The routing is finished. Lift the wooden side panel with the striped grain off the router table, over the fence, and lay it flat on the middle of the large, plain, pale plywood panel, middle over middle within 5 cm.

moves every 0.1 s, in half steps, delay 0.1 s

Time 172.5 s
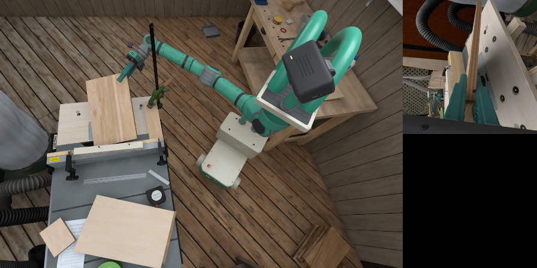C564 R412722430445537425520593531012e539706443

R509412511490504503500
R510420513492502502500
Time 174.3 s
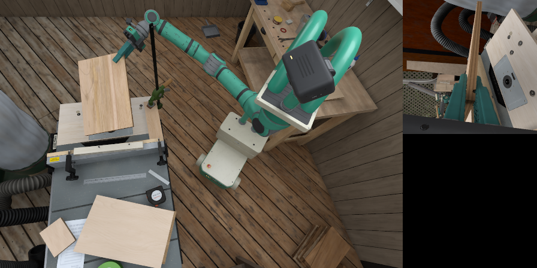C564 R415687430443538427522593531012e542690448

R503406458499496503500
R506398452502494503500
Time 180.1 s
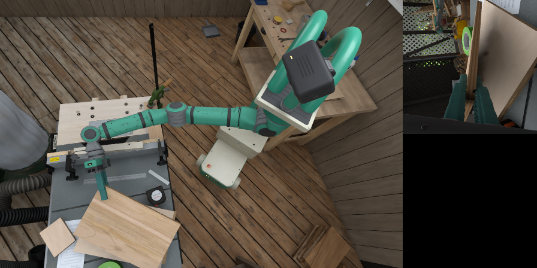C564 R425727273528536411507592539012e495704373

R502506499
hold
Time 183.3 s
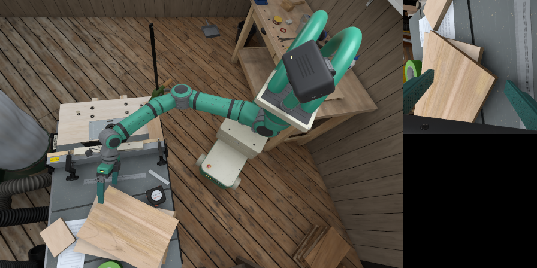C564 R420746283490573432511569572128e500698395

R505456527
R504434523
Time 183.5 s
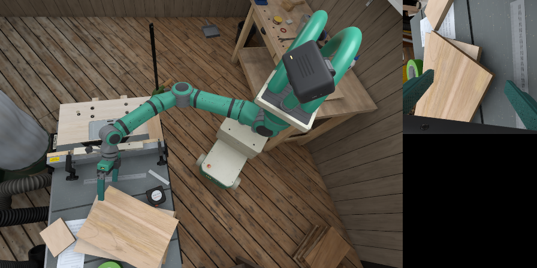C564 R421743286490573432510569572128e501697397

R502418520e499462514
R502416515e499460510
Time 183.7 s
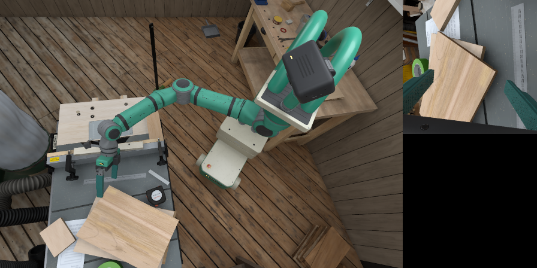C564 R421735289490573432510569572128e501693400

R502422511e499458505
R501434506e497464502
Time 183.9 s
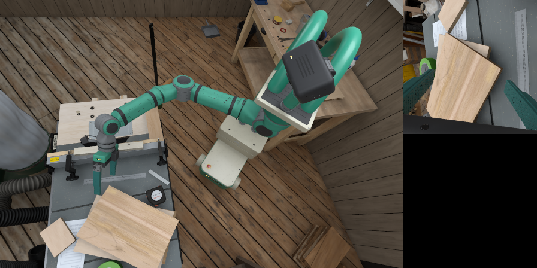C564 R421726290490573432510568572128e501689401

R500450504
R500472500500500500500
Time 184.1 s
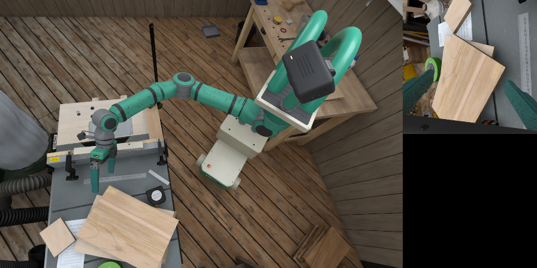C564 R421719291490573432511568572128e500684402

hold
hold
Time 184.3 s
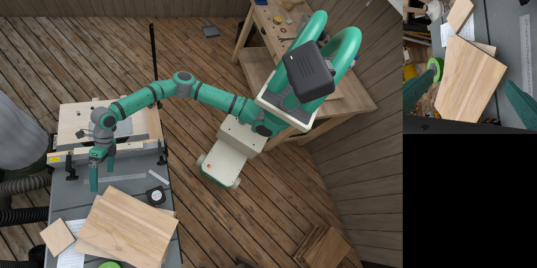C564 R421716291490573432511568572128e500682402

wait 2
R500500500
R500502500
hold
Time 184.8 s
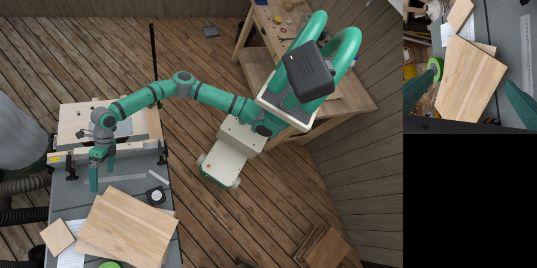C564 R421717291490573432511568572128e500682401

R500502500
hold
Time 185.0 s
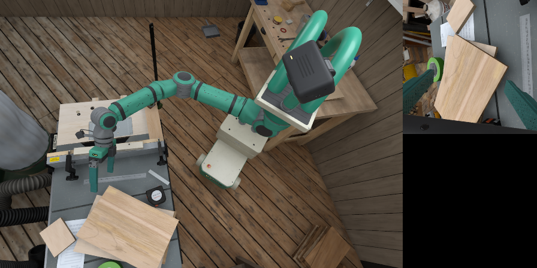C564 R421717291490573432511568572128e500683402

hold
hold
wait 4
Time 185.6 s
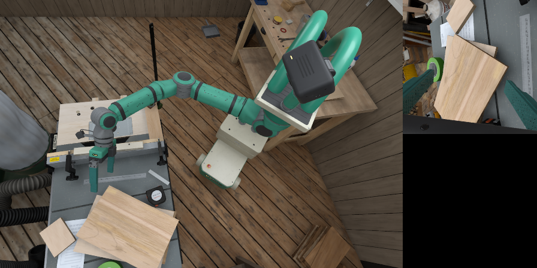C564 R421717291490573432510568572128e500683402

hold
hold
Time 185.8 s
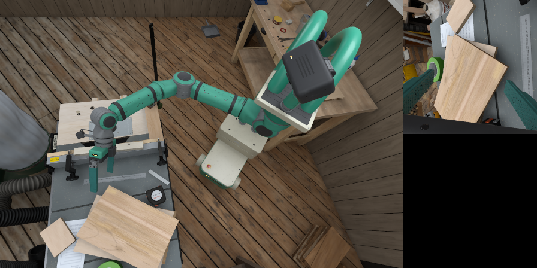C564 R421717291490573432511568572128e500683402

R501498502
hold
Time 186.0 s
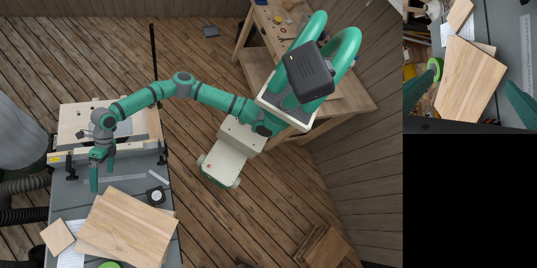C564 R422717291490573432510568572128e500683401

R500500500
R498500501
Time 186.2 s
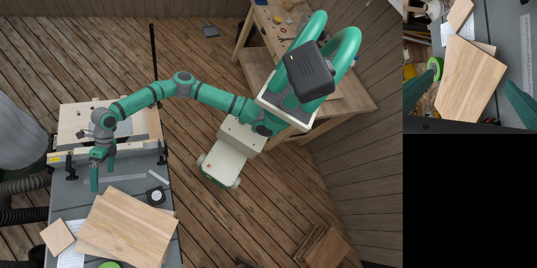C564 R422717291490573432510568572128e500683402

hold
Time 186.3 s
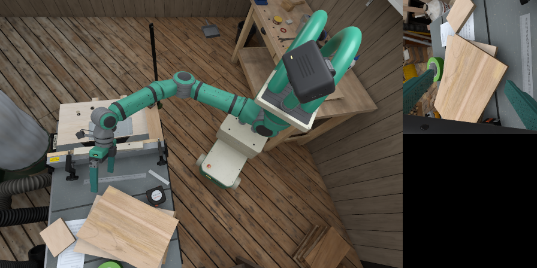C564 R422717291490573432510568572128e500683402

hold
hold
hold
hold
hold
hold
hold
R502500496
hold
R501500497
done
